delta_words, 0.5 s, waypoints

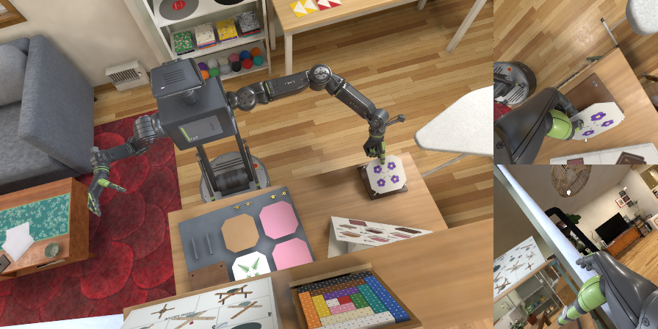R -670 1015 332, 79 8 -61, -56 -32 -77, 96, tips 15 -12 123, 21 106 124, 4 106 125, -13 107 122, -28 104 102. L 432 1272 542, 20 50 -84, 12 -86 -49, 0, tips 17 -39 124, 17 -52 125, 6 -45 63, -10 -43 56, -22 -42 51. Base. Camera 2226, -12 91 40, 99 14 0

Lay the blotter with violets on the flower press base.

R right 0 tipaway 0 L left 1 down 42 away 3 tipaway 0t504484494i501510496m500500500r500501500l501501501
